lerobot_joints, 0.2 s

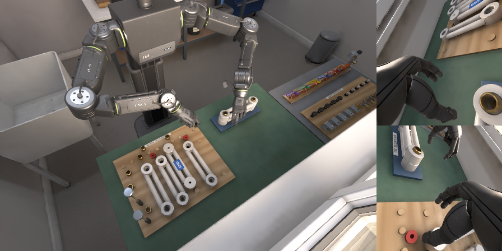R joints 80 40 -100 118 50 -50 45, 459 -29 913, 0 1 -100, 69 72 1, 54, tips 13 6 105, 20 72 106, 5 72 106, -8 34 55, -18 33 49. L joints 68 57 -84 105 61 -41 9, 547 188 906, 14 5 -99, -71 70 -7, 60, tips 12 -3 105, 20 -75 106, 5 -76 105, -8 -34 56, -18 -33 50. Torso joints 739. Base. Camera 854 -307 1642, -45 31 -84, 54 84 2
{"right_j1.pos": 80.1, "right_j2.pos": 39.9, "right_j3.pos": -99.8, "right_j4.pos": 117.6, "right_j5.pos": 49.5, "right_j6.pos": -49.8, "right_j7.pos": 45.0, "right_grip.pos": 67, "right_thumb_x.pos": 12.6, "right_thumb_y.pos": 5.7, "right_thumb_z.pos": 104.7, "right_index_x.pos": 20.2, "right_index_y.pos": 72.5, "right_index_z.pos": 105.8, "right_middle_x.pos": 5.3, "right_middle_y.pos": 72.4, "right_middle_z.pos": 105.6, "right_ring_x.pos": -8.1, "right_ring_y.pos": 34.1, "right_ring_z.pos": 54.7, "right_little_x.pos": -18.2, "right_little_y.pos": 33.0, "right_little_z.pos": 48.8, "left_j1.pos": 67.7, "left_j2.pos": 57.1, "left_j3.pos": -83.9, "left_j4.pos": 105.3, "left_j5.pos": 60.7, "left_j6.pos": -41.1, "left_j7.pos": 9.5, "left_grip.pos": 75, "left_thumb_x.pos": 12.3, "left_thumb_y.pos": -2.8, "left_thumb_z.pos": 104.6, "left_index_x.pos": 20.4, "left_index_y.pos": -75.4, "left_index_z.pos": 105.5, "left_middle_x.pos": 5.3, "left_middle_y.pos": -75.7, "left_middle_z.pos": 105.2, "left_ring_x.pos": -8.1, "left_ring_y.pos": -33.8, "left_ring_z.pos": 55.6, "left_little_x.pos": -17.8, "left_little_y.pos": -32.9, "left_little_z.pos": 49.8, "t1.pos": 739.0, "forward.pos": 0.0, "left.pos": 0.0, "turn_left.pos": 0.0}

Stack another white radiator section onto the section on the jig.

{"right_j1.pos": 81.4, "right_j2.pos": 53.0, "right_j3.pos": -102.1, "right_j4.pos": 123.4, "right_j5.pos": 50.5, "right_j6.pos": -46.1, "right_j7.pos": 41.4, "right_grip.pos": 68, "right_thumb_x.pos": 12.7, "right_thumb_y.pos": 5.8, "right_thumb_z.pos": 104.7, "right_index_x.pos": 20.2, "right_index_y.pos": 72.7, "right_index_z.pos": 105.8, "right_middle_x.pos": 5.3, "right_middle_y.pos": 72.5, "right_middle_z.pos": 105.6, "right_ring_x.pos": -8.2, "right_ring_y.pos": 34.2, "right_ring_z.pos": 54.4, "right_little_x.pos": -18.1, "right_little_y.pos": 33.0, "right_little_z.pos": 49.2, "left_j1.pos": 69.6, "left_j2.pos": 46.7, "left_j3.pos": -85.8, "left_j4.pos": 99.0, "left_j5.pos": 63.6, "left_j6.pos": -40.2, "left_j7.pos": -0.8, "left_grip.pos": 74, "left_thumb_x.pos": 12.4, "left_thumb_y.pos": -2.9, "left_thumb_z.pos": 104.6, "left_index_x.pos": 20.4, "left_index_y.pos": -75.6, "left_index_z.pos": 105.5, "left_middle_x.pos": 5.6, "left_middle_y.pos": -75.4, "left_middle_z.pos": 105.2, "left_ring_x.pos": -8.1, "left_ring_y.pos": -33.6, "left_ring_z.pos": 55.4, "left_little_x.pos": -17.4, "left_little_y.pos": -32.7, "left_little_z.pos": 50.2, "t1.pos": 738.3, "forward.pos": 0.1, "left.pos": 0.0, "turn_left.pos": 0.0}
